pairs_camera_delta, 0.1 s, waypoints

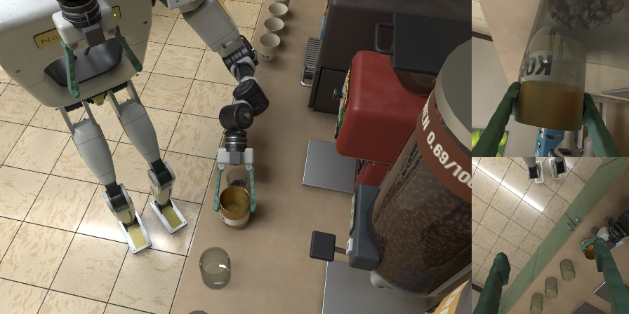R -273 -169 861, 1 56 83, 84 -45 30, 124. L -3 137 1140, -2 100 -2, 100 2 -2, 85. Camera 1987, -1 -56 -83

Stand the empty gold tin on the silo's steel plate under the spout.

R: position x=+0 y=-1 z=+0 rotation rx=+0.2 ry=+0.0 rz=+0.0 | L: position x=+0 y=-9 z=-13 rotation rx=-0.2 ry=-0.2 rz=+0.1 grip=-8
